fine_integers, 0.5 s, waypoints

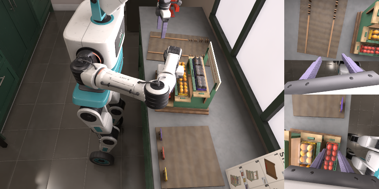R 400 -48 941, -1 0 -100, -100 -8 1, 50. L 330 350 1029, 0 1 -100, 34 -94 -1, 86. Base. Camera 331 -782 1816, -5 61 -79, 99 13 4
40005,-4767,94087,23054,-21273,-47,5035,33019,34973,102902,-30886,-5416,-24,8614,0,0,0

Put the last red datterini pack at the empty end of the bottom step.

40258,-4171,93729,23106,-21311,-50,4828,33016,34962,102912,-30896,-5422,-24,8614,-1,5,0
